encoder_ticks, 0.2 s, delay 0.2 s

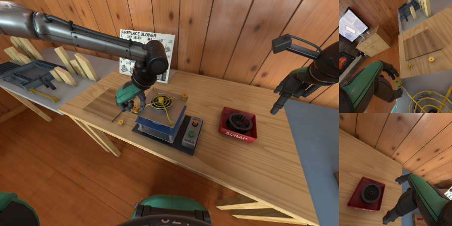R joints 111 82 -89 132 -116 95 -99, 438 -323 228, 0 0 -100, 82 -57 0, 96, tips 15 -12 123, 23 106 124, 6 106 126, -10 40 66, -22 39 60. L joints 128 29 -120 111 99 -103 163, 433 160 169, 2 -1 -100, 2 -100 1, 33, tips 15 -23 124, 24 -71 125, 6 -71 125, -10 -40 66, -21 -39 59. Torso joints 232. Base. Head 4 41. Camera 143 5 480, 65 5 -75, 7 -100 -1
3314,2982,1032,3550,726,3126,920,96,15,-12,123,23,106,124,6,106,126,-10,40,66,-22,39,60,3509,2380,683,3310,3179,871,3901,33,15,-23,124,24,-71,125,6,-71,125,-10,-40,66,-21,-39,59,232,0,0,2048,2094,2515

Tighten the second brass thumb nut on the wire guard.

3313,2983,1031,3549,725,3123,919,96,15,-12,123,23,106,124,6,107,125,-10,40,66,-21,39,60,3508,2366,678,3281,3212,864,3928,33,15,-22,125,24,-71,125,6,-71,125,-10,-40,66,-21,-39,60,233,0,0,2048,2094,2515
